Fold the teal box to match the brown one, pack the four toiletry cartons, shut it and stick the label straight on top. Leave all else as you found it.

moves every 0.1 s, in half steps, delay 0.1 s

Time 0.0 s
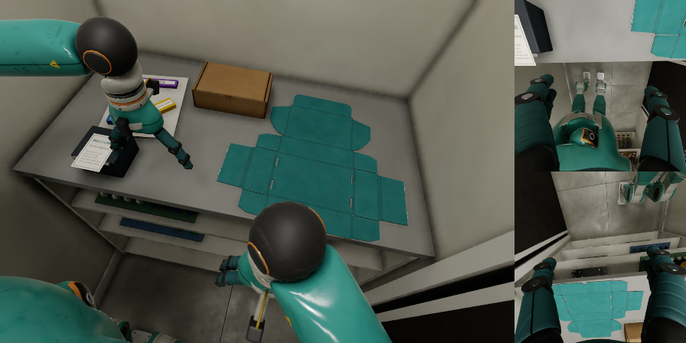C556 R511618272500600499403500526126t500425646i512574647m488574647e544589213 L455612335501600500597499474126t500575645i512426647m488426647e381568335

hold
R499494498 L499492498
R499478498502500499500e508498510 L499476498502500499500e503494501
R499460498e509486514 L500456496e504482499
R499448498502500499500e506470511 L500446496502500499500e505468492
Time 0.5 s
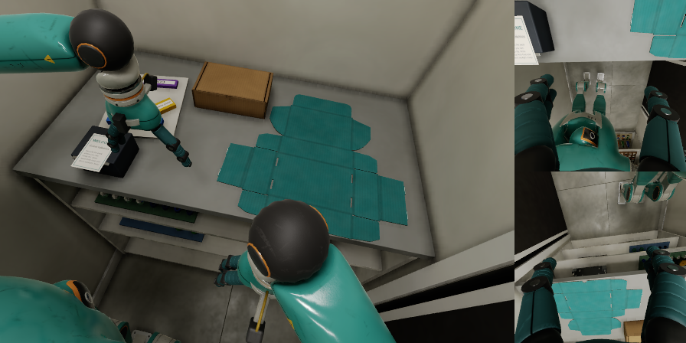C556 R511614272500600501403500526126t500425646i512574647m488574647e545589214 L455607334501600501597499474126t500575645i512426647m488426647e381567335

R499448496502500499500e502464506 L497448499502500499500e504466488
R499454498e499460498 L499454498502500499500e501464485
R499462498e498456494 L499462498e502466484
R500462500e494448489 L500462500e503466480
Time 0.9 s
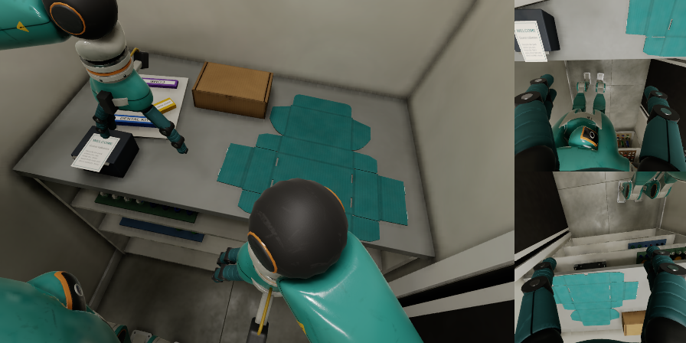C556 R511604271500600502403500526126t500425646i512574647m488574647e545581215 L455596334502600502597499474126t500575645i512426647m488426647e382560333

R503466501e491444486 L501468502e502468476
R503480503497502499500e489442483 L502486506496500501500e503478475
R502498506496502500500 L503504507e506498489
L502512506496500501500
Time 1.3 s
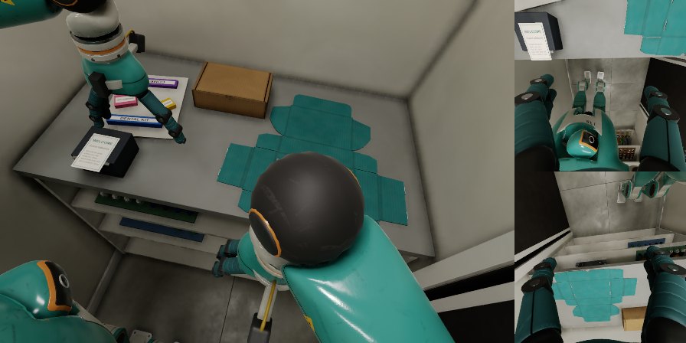C556 R511597272501600501404500526126t500425646i512574647m488574647e543569212 L455590334501600501597499474126t500575645i512426647m488426647e382553327

R501506504498500501500
hold
hold
L497498499
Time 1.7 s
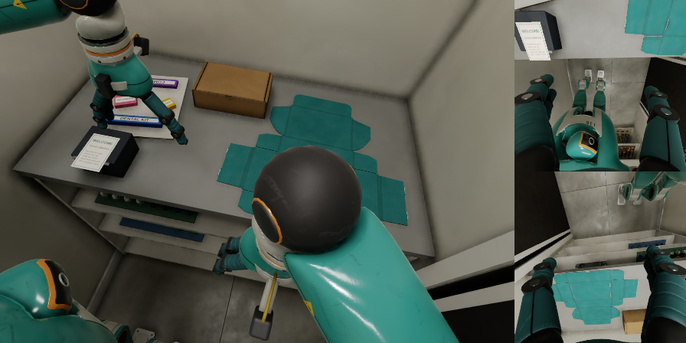C556 R511598272500600499403500526126t500425646i512574647m488574647e543568212 L455592335500600500597500474126t500575645i512426647m488426647e383554328

B502497494
B506491484
B511484472
B516478461
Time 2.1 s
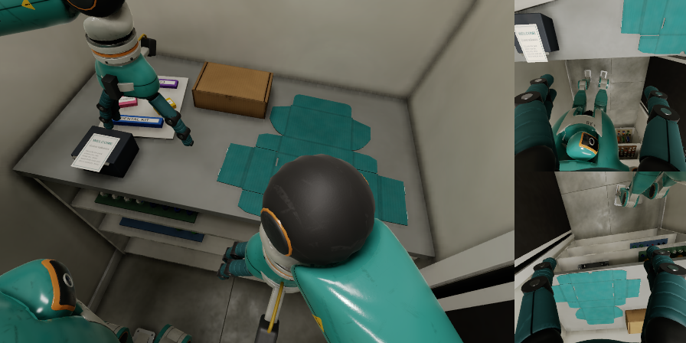C556 R514598270501600499404501529126t500425646i512574647m488574647e544568210 L460592334501600500596499471126t500575645i512426647m488426647e387554329

B519473451
B521469445
B522466441
B523465439
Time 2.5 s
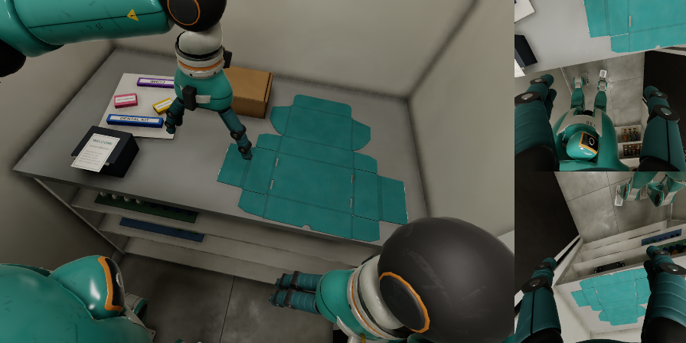C556 R534598258500600499410500544126t500425646i512574647m488574647e553568195 L490592330500600500590499456126t500575645i512426647m488426647e414554335

B523466440
B521468443
R497498499 B519471448
B517475456
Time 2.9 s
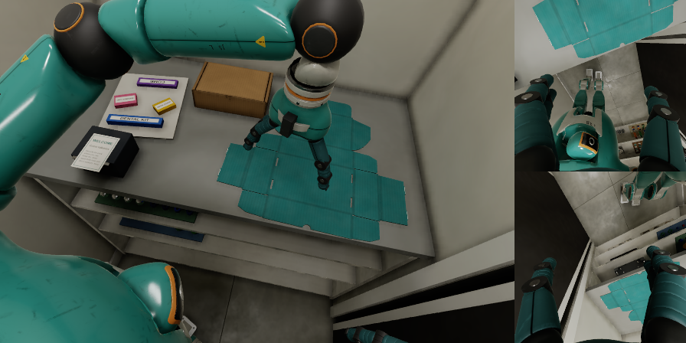C556 R553598239500600499420500559126t500425646i512574647m488574647e560568174 L523592318500600500580500441126t500575645i512426647m488426647e450554338

B513481466
B509487476
B504494488
hold
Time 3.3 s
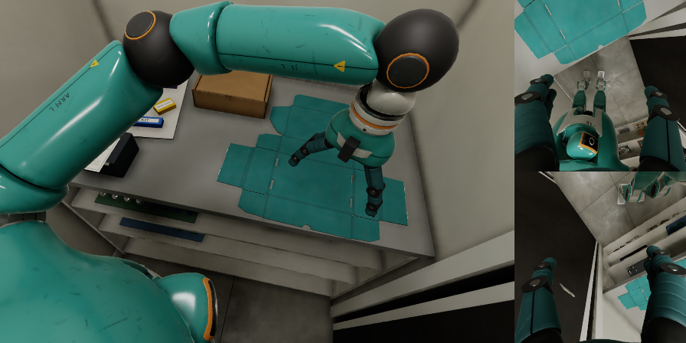C556 R562598228500600499426500567126t500425646i512574647m488574647e563568160 L540592309500600500574500433126t500575645i512426647m488426647e471554336

hold
L498498501
hold
hold
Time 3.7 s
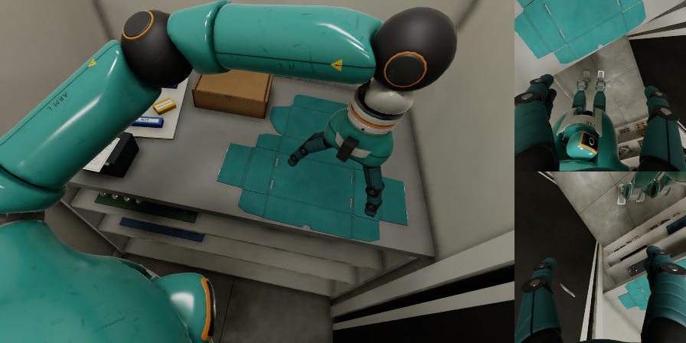C556 R561598228500600499426500567126t500425646i512574647m488574647e562568160 L539592310500600500575499433126t500575645i512426647m488426647e472554335

hold
hold
hold
hold
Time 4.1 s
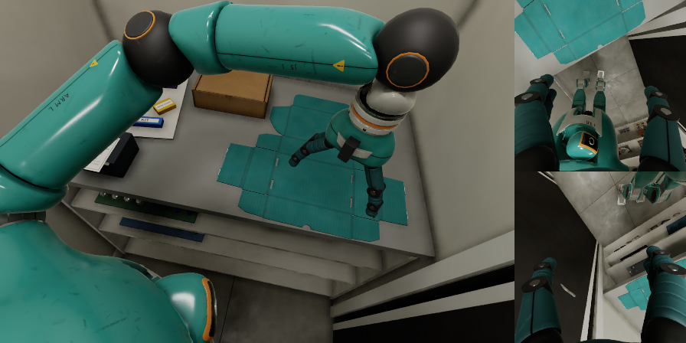C556 R561598228500600499426500567126t500425646i512574647m488574647e562568160 L539592310500600500574500433126t500575645i512426647m488426647e472554335

R503502501500498500500
R505502502503496501500
R508502503505494502500
R510504503505490502500 L500500500
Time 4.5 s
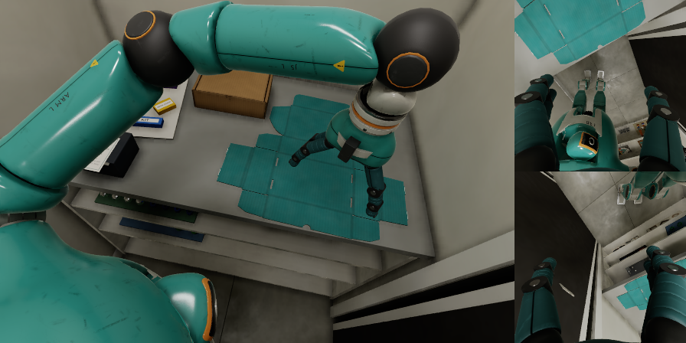C556 R562598228499600501424499565126t500425646i512574647m488574647e563568160 L539592310500600500574500433126t500575645i512426647m488426647e472554335

R513508506505488502500
R515510507507484502500e506518498
R518510508510482503500e507524497
R521510511511480502500e507526497
